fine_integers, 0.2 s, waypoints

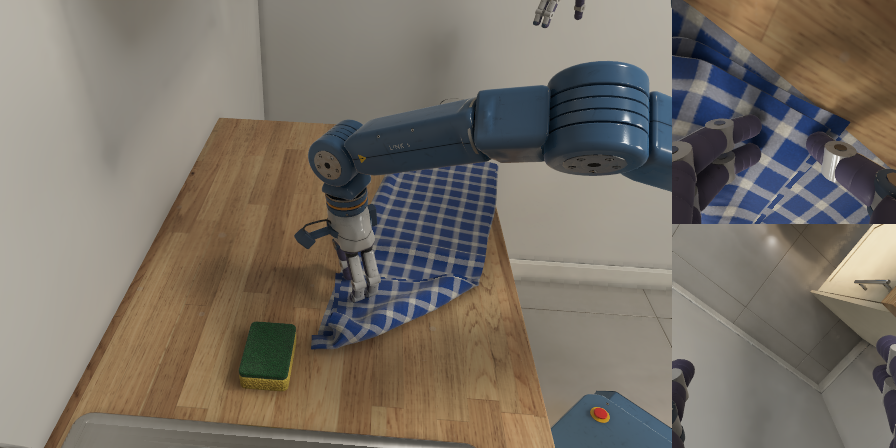R 693 -256 228, -2 7 -100, 5 100 7, 126, tips 0 -75 146, 12 74 147, -12 74 147. L 481 569 21, -7 -9 -99, 95 -32 -4, 32, tips 0 25 145, 12 -24 147, -12 -24 147. Camera -14 1048 646, 60 -53 -60, -65 -76 2
69267,-25613,22793,-697,-31151,-1116,12610,0,-7494,14556,1151,7376,14669,-1152,7377,14668,48102,56850,2052,25237,18085,-1692,3205,0,2492,14543,1152,-2421,14669,-1151,-2425,14652

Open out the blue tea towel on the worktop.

69376,-25577,22758,-715,-31111,-983,12610,0,-7487,14559,1151,7360,14675,-1151,7360,14675,48140,56815,1895,25173,18048,-1637,3295,0,2508,14549,1152,-2374,14666,-1152,-2380,14683
